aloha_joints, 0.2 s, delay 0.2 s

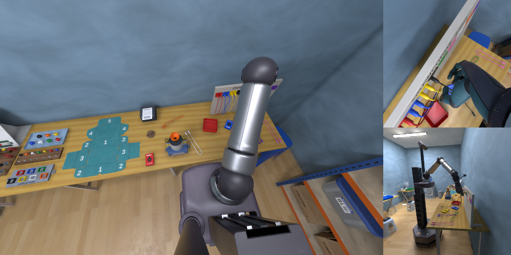R joints 20 55 -23 71 39 47 33, 624 -274 239, 23 60 -76, 19 -80 -57, 12, tips 18 28 106, 17 66 108, 6 43 73, -10 41 66, -22 40 58. Torso joints 791. Base. Camera 11 145 901, 51 -5 -86, -10 -99 0
[0.346, 0.965, -0.397, 1.241, 0.684, 0.817, 0.573, 0.12, 0.018, 0.028, 0.106, 0.017, 0.066, 0.108, 0.006, 0.043, 0.073, -0.010, 0.041, 0.066, -0.022, 0.040, 0.058, 0.791, 0.000, 0.000, 0.000]

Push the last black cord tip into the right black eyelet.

[0.359, 0.820, -0.445, 1.484, 0.689, 0.758, 0.563, 0.11, 0.018, 0.028, 0.106, 0.017, 0.065, 0.107, 0.006, 0.044, 0.074, -0.010, 0.041, 0.066, -0.021, 0.039, 0.060, 0.791, 0.000, 0.000, 0.000]
